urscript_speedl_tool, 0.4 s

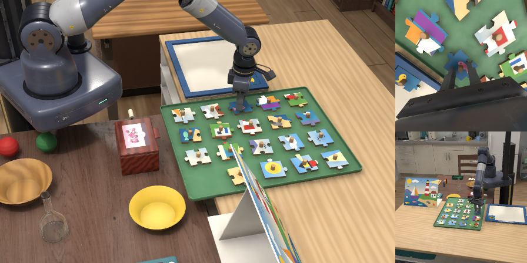R 168 985 1252, 0 100 0, -21 0 -98, 30. Base. Camera 1011, 2 66 75, 100 -3 0

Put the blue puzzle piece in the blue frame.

speedl(in_tool([0.001, 0.000, 0.000, 0.01, 0.00, 0.00]), a=5)
rq_move(255)
set_base([0.000, 0.000, 0.000])
